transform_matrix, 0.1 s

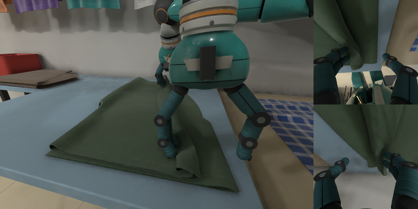R 701 -162 814, 39 -24 -89, 42 91 -7, 80, tips 0 -49 146, 12 48 147, -12 48 147. L 345 -108 811, -11 -7 -99, -41 -91 11, 80, tips 0 49 145, 12 -48 147, -12 -47 147. Base. Head -8 23. Camera 187 -14 947, 91 -14 -39, -15 -99 0
right matrix: -0.822 0.416 0.389 0.701 0.344 0.907 -0.243 -0.162 -0.454 -0.066 -0.888 0.814; gripper: 0.080; thumb: 0.000 -0.049 0.146; index: 0.012 0.048 0.147; middle: -0.012 0.048 0.147
left matrix: 0.906 -0.410 -0.108 0.345 -0.418 -0.905 -0.073 -0.108 -0.068 0.111 -0.992 0.811; gripper: 0.080; thumb: 0.000 0.049 0.145; index: 0.012 -0.048 0.147; middle: -0.012 -0.047 0.147
base: 0.000 0.000 0.000
head: -0.148 0.398

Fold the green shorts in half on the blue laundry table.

right matrix: -0.822 0.415 0.389 0.698 0.343 0.907 -0.243 -0.166 -0.454 -0.067 -0.889 0.814; gripper: 0.081; thumb: 0.000 -0.049 0.145
left matrix: 0.906 -0.410 -0.107 0.343 -0.418 -0.905 -0.074 -0.113 -0.067 0.112 -0.992 0.811; index: 0.012 -0.049 0.146; middle: -0.012 -0.048 0.147
